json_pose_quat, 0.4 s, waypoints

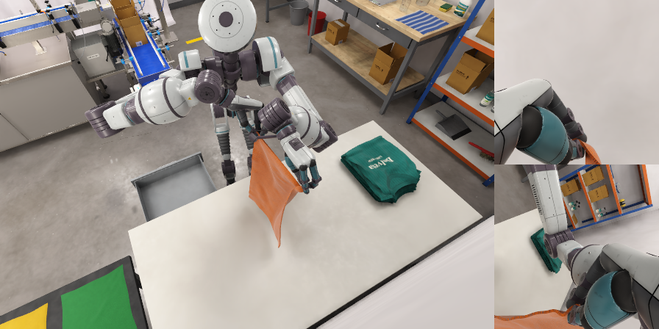R 587 5 1355, 54 17 -82, -30 95 0, 0, tips 20 47 154, 30 62 155, 7 62 154. L 845 97 1352, 47 17 -87, -82 -27 -50, 0, tips 19 -50 153, 30 -65 156, 6 -58 151. Base. Camera 1244 -156 2094, -58 10 -81, 23 97 -5
{"right": {"position": [0.587, 0.005, 1.355], "rotation": [0.294, -0.144, 0.944, 0.046], "gripper": 0.000, "thumb": [0.020, 0.047, 0.154], "index": [0.030, 0.062, 0.155], "middle": [0.007, 0.062, 0.154]}, "left": {"position": [0.845, 0.097, 1.352], "rotation": [0.212, -0.783, 0.566, -0.147], "gripper": 0.000, "thumb": [0.019, -0.050, 0.153], "index": [0.030, -0.065, 0.156], "middle": [0.006, -0.058, 0.151]}, "base": [0.000, 0.000, 0.000]}

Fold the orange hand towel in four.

{"right": {"rotation": [0.296, -0.144, 0.943, 0.047], "thumb": [0.026, 0.087, 0.135], "index": [0.028, 0.037, 0.142], "middle": [0.007, 0.053, 0.149]}, "left": {"thumb": [0.026, -0.087, 0.136], "index": [0.028, -0.036, 0.142], "middle": [0.007, -0.052, 0.148]}}
